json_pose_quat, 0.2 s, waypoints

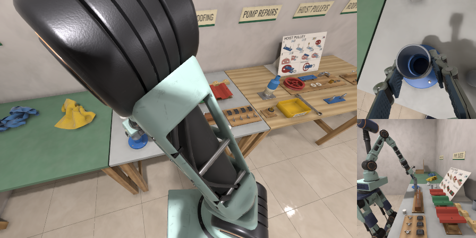R 395 351 107, 36 34 -87, 69 -73 0, 46. Base. Camera -4 133 691, 63 -1 -78, -2 -100 0
{"arm": {"position": [0.395, 0.351, 0.107], "rotation": [0.096, -0.898, -0.356, -0.239], "gripper": 0.046}, "base": [0.000, 0.000, 0.000]}

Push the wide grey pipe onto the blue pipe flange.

{"arm": {"position": [0.395, 0.351, 0.102], "gripper": 0.037}}
